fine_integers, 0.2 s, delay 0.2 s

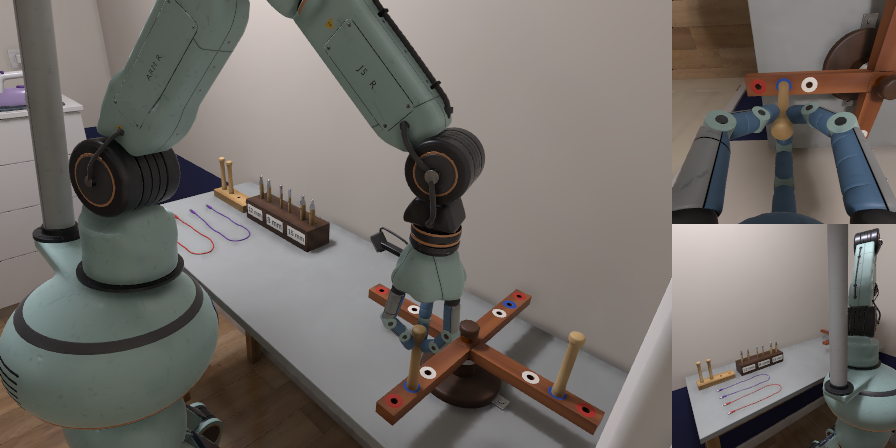R 163 -448 172, 0 0 -100, 82 -57 0, 7, tips 0 -14 145, 9 6 144, -9 5 144. Base. Camera -256 -682 575, 65 62 -44, 70 -71 3
16311,-44824,17153,27800,14585,27,741,0,-1353,14486,934,582,14410,-905,546,14438,0,0,0

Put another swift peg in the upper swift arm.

16306,-44816,17164,27801,14587,26,1587,0,-1751,14518,1301,821,14442,-1288,779,14475,0,-6,1
